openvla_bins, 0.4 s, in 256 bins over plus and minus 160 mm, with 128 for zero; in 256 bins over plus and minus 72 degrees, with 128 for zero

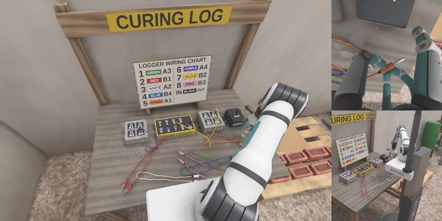R 564 124 1049, 5 63 77, 84 40 -38, 12, tips 0 -14 132, 89 -29 145, 8 12 132, -8 11 132, -99 -32 141. Base. Camera 976, 0 -64 -76

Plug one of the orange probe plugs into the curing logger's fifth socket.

118 117 119 124 101 81 0 128 128 128 128 128 128 128 128 128 128 128 128 128 128 128 128 128 128
